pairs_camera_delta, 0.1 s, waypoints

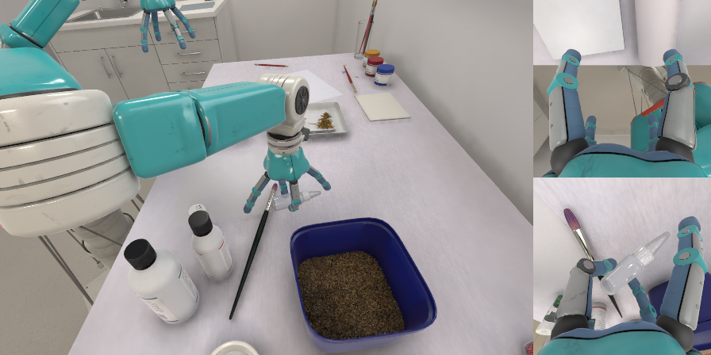R 45 45 522, 10 79 61, 28 56 -78, 25, tips 0 -19 123, 87 0 116, 0 20 123, -86 0 116. L -272 -384 712, 8 73 68, 69 45 -57, 126, tips 0 73 123, 73 0 123, 0 -73 123, -73 0 123. Camera 444, -8 -73 -68

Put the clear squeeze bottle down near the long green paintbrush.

R: position x=+15 y=+31 z=+13 rotation rx=-0.1 ry=+0.1 rz=-0.2 grip=-15 thumb thumb_x=+0 thumb_y=+4 thumb_z=-2 index index_x=+0 index_y=+0 index_z=+0 middle middle_x=+0 middle_y=-5 middle_z=-2 ring ring_x=+0 ring_y=+0 ring_z=+0 | L: position x=+0 y=+0 z=+0
